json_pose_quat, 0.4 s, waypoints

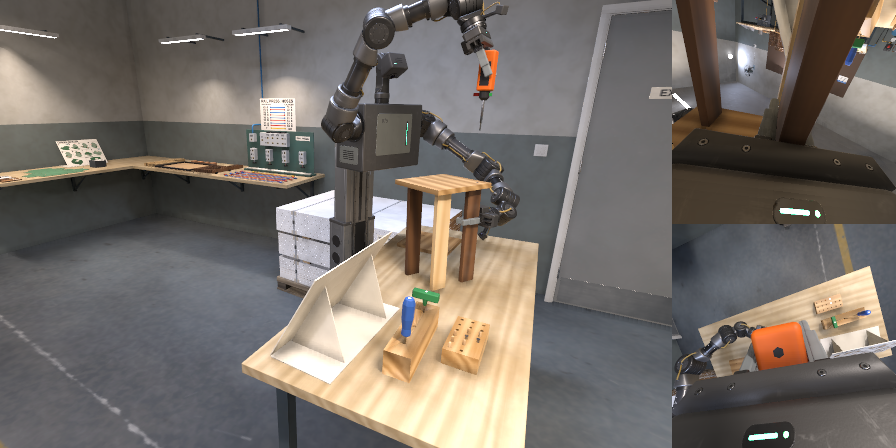R 617 -141 735, 42 12 -90, 27 -96 0, 42. L 529 -49 248, -22 -97 -1, 97 -22 2, 17. Base. Camera 1227 -1205 636, -74 60 -30, 63 78 1
{"right": {"position": [0.617, -0.141, 0.735], "rotation": [0.030, -0.966, -0.133, -0.220], "gripper": 0.042}, "left": {"position": [0.529, -0.049, 0.248], "rotation": [0.444, 0.562, 0.437, -0.544], "gripper": 0.017}, "base": [0.000, 0.000, 0.000]}

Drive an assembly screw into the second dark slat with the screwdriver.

{"right": {"position": [0.613, -0.142, 0.737], "rotation": [0.030, -0.965, -0.133, -0.222], "gripper": 0.032}, "left": {"position": [0.439, -0.087, 0.307], "rotation": [0.454, 0.666, 0.384, -0.451], "gripper": 0.000}}
